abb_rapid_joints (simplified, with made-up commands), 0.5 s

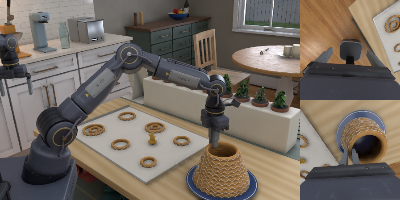R joints 59 37 -50 62 32 72 -32, 107 -750 144, 0 0 -100, -94 -34 0, 11. L joints -34 28 -6 88 -15 74 34, 443 49 275, 0 0 -100, 0 -100 0, 110. Torso joints 503. Base. Camera -877 -462 728, 93 -5 -37, -8 -100 -4
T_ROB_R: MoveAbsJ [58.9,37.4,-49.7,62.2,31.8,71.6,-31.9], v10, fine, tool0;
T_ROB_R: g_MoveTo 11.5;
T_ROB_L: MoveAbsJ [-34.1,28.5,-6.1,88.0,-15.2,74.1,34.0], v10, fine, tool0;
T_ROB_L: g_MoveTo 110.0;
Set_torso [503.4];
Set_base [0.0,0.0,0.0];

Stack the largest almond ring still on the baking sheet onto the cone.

T_ROB_R: MoveAbsJ [58.9,37.5,-49.6,62.1,31.8,71.6,-31.8], v10, fine, tool0;
T_ROB_R: g_MoveTo 22.5;
